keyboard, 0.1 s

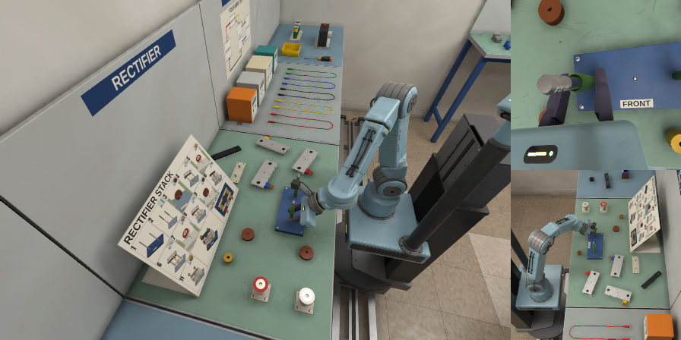R 105 733 495, -72 68 12, 17 0 98, 32. Base. Camera 1684, -2 73 69, 100 3 0

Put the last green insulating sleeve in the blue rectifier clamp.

> d1 r1 w1
